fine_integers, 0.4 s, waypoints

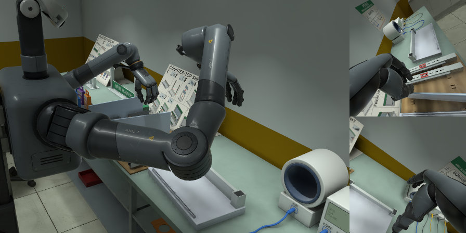R 539 -186 386, 0 0 -100, 100 0 0, 96, tips 17 -13 122, 29 106 123, 6 107 125, -18 107 121. L 517 286 222, 1 0 -100, -42 91 0, 10, tips 18 -35 122, 25 -60 123, 6 -63 123, -14 -65 121. Base. Camera -79 -957 764, 47 78 -41, 87 -50 5
53943,-18633,38612,-22206,-22216,2,9600,1683,-1270,12194,2906,10595,12350,560,10699,12462,-1797,10678,12109,51686,28583,22208,-6793,30610,-12,969,1759,-3529,12163,2471,-5996,12317,560,-6299,12349,-1420,-6512,12112,0,0,0

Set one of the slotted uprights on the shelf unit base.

53949,-18643,38606,-22205,-22215,3,9600,1682,-1266,12195,2905,10593,12350,560,10697,12462,-1797,10676,12109,50520,29777,18559,901,31294,2,2041,1654,-2830,12323,2564,-6517,12495,560,-6541,12466,-1455,-6502,12116,0,0,0
